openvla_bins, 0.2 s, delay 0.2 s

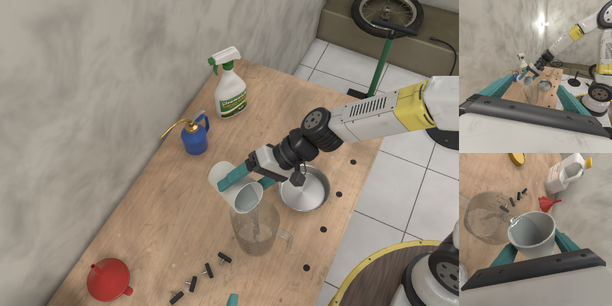R 16 88 1009, -71 52 48, -67 -27 -69, 82. L 62 230 587, 11 -59 80, 96 28 7, 110. Camera 1112, -6 -52 -85

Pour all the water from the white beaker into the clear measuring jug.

127 128 127 137 118 128 172 128 128 128 128 128 128 255
